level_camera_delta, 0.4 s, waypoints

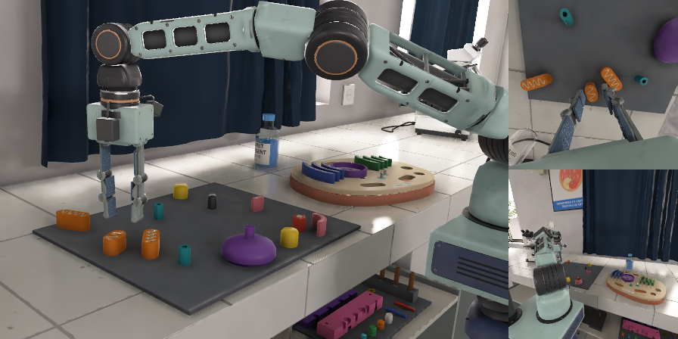R -215 314 892, 1 100 1, 96 -1 -29, 41. Base. Camera 400, 1 25 97, 100 -5 0

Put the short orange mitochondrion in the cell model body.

R487519488499499501500 B500500500
